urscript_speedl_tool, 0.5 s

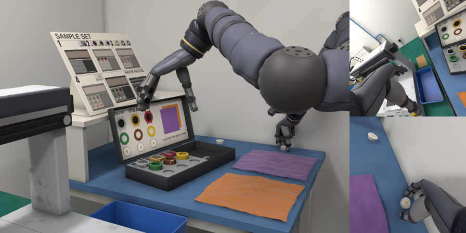R 443 415 1430, 9 100 2, -16 0 99, 44, tips 15 17 125, 24 77 126, 7 76 125, -10 40 66, -22 39 60. L -14 147 842, 0 100 0, 97 0 -23, 96, tips 15 12 123, 21 -106 124, 4 -106 125, -13 -107 122, -28 -104 102. Base. Camera 432, 0 20 98, 100 0 0

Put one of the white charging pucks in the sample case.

speedl(in_tool([0.000, 0.000, 0.000, 0.00, 0.00, 0.00]), a=5) # right
rq_move(180) # right
set_thumb([0.000, 0.017, 0.000]) # right
set_index([0.000, -0.021, 0.000]) # right
set_middle([0.000, -0.018, 0.000]) # right
set_ring([0.000, 0.000, 0.000]) # right
set_little([0.000, 0.000, 0.000]) # right
speedl(in_tool([0.000, 0.000, 0.000, 0.00, 0.00, 0.00]), a=5) # left
rq_move(0) # left
set_thumb([0.000, 0.000, 0.000]) # left
set_index([0.000, 0.000, 0.000]) # left
set_middle([0.000, 0.000, 0.000]) # left
set_ring([0.000, 0.000, 0.000]) # left
set_little([0.000, 0.000, 0.000]) # left
set_base([0.000, 0.000, 0.000])
